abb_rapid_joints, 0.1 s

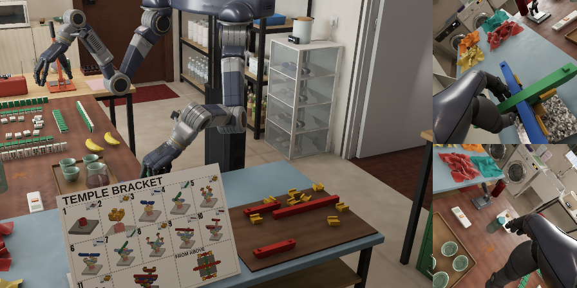R joints 12 45 4 104 7 -113 -11, 521 -281 319, 0 0 -100, 100 0 0, 96, tips 15 -12 123, 21 106 124, 4 106 125, -13 107 122, -28 104 102. L joints 38 39 -18 70 40 -83 -39, 574 341 150, -3 -8 -100, -92 40 -1, 26, tips 15 -26 124, 24 -67 125, 6 -67 125, -10 -41 63, -22 -40 56. Torso joints 686. Base. Camera 1340 1281 837, -67 -61 -42, -68 73 1
T_ROB_R: MoveAbsJ [11.5,44.9,4.2,104.1,6.8,-112.8,-10.8], vmax, fine, tool0;
T_ROB_R: g_MoveTo 96.0;
T_ROB_R: Set_thumb [14.9,-12.0,123.1];
T_ROB_R: Set_index [21.1,105.6,124.2];
T_ROB_R: Set_middle [3.9,106.2,125.3];
T_ROB_R: Set_ring [-12.6,106.7,121.6];
T_ROB_R: Set_little [-28.2,104.4,102.2];
T_ROB_L: MoveAbsJ [37.9,39.5,-17.7,70.5,39.9,-82.5,-39.3], vmax, fine, tool0;
T_ROB_L: g_MoveTo 26.2;
T_ROB_L: Set_thumb [14.8,-26.2,124.5];
T_ROB_L: Set_index [23.8,-67.5,125.3];
T_ROB_L: Set_middle [6.4,-67.4,125.2];
T_ROB_L: Set_ring [-9.9,-41.0,62.7];
T_ROB_L: Set_little [-21.9,-39.6,56.5];
Set_torso [686.4];
Set_base [0.0,0.0,0.0];

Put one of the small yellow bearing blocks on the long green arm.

T_ROB_L: MoveAbsJ [38.5,40.4,-17.4,72.8,40.1,-85.4,-38.0], vmax, fine, tool0;
T_ROB_L: g_MoveTo 26.1;
T_ROB_L: Set_thumb [14.9,-26.7,124.5];
T_ROB_L: Set_index [23.8,-66.9,125.2];
T_ROB_L: Set_middle [6.4,-67.3,125.2];
T_ROB_L: Set_ring [-9.9,-41.0,64.2];
T_ROB_L: Set_little [-21.7,-39.8,58.0];
Set_base [0.1,0.0,0.0];
